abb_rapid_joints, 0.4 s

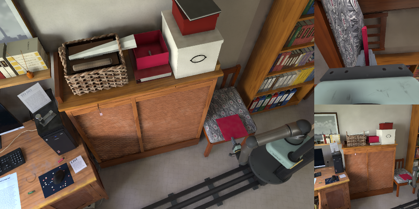R joints -63 98 4 90 87 -94 98, 379 237 484, 91 -41 -1, 1 0 100, 11. Torso joints 389. Base. Camera 57 1363 2602, 43 -33 -84, -63 -78 -2
MoveAbsJ [-62.9,98.5,4.1,90.0,87.1,-94.2,98.0], vmax, fine, tool0;
g_MoveTo 11.2;
Set_torso [389.4];
Set_base [0.0,0.0,0.0];

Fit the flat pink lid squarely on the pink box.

MoveAbsJ [-62.6,84.8,5.0,104.9,88.3,-95.3,99.1], vmax, fine, tool0;
g_MoveTo 0.4;
Set_base [0.0,0.2,0.0];
